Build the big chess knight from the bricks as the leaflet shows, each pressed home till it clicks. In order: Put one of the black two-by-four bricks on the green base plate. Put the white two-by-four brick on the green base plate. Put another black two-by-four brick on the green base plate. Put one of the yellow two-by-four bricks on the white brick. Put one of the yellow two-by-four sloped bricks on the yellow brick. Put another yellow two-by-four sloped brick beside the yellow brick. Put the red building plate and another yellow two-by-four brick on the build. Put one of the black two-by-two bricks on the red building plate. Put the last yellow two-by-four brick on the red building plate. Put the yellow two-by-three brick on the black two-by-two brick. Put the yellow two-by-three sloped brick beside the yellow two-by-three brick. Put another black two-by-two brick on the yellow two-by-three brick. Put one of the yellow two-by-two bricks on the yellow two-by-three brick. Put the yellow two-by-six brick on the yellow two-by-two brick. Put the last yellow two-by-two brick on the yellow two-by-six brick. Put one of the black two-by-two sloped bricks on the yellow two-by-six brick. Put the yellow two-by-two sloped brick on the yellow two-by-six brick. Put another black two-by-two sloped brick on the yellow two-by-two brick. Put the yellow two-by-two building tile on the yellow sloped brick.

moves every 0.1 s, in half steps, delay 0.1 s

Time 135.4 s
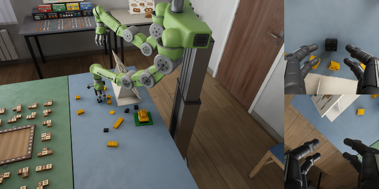C541 R422690633500600500458500409053t519465646i518535647m482534646r482465647e484652594 L424759543500600500454500589061t518538646i518462646m482462647r482538647e486685498

hold
hold
hold
L503516497t500499500i500501500m500501500r500499500
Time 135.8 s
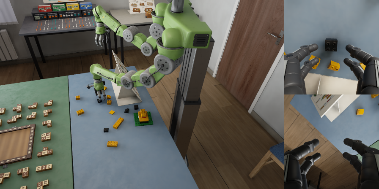C541 R422690633500600500458500409053t519465646i518535647m482534646r482465646e484652594 L424759543500600500454500589061t518538646i518462646m482462647r482538647e486685498

L504534495t500493500i500507500m500507500r500493500
L504538495t500488500i500512500m500512500r500488500
L501528496t500488500i500512500m500512500r500488500
Lt500488500i500512500m500512500r500488500
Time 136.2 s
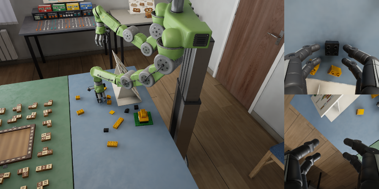C541 R422690633500600500458500409053t519465646i518535647m482534646r482465646e484652594 L424766543500600500454500589041t518528647i518471647m482471647r482529647e485685499

Lt500496499i500506499m500506498r500494498
L503496499t500489497i500517495m500517495r500482495
Lt500500501i500501500m500503500r500497500
Lt500491498i500511497m500511497r500490497
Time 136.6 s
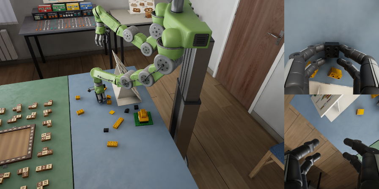C541 R422690633500600500458500409053t519465646i518535647m482534646r482465647e484652594 L424767543500600500454500589028t518522646i518479646m482484644r482515644e485685499

Lt500482494i500523492m500518493r500483493
Lt500479491i500528488m500523489r500477489
Lt500484494i500523491m500511495r500488495
Lt500487496i500519494m500502500r500497500
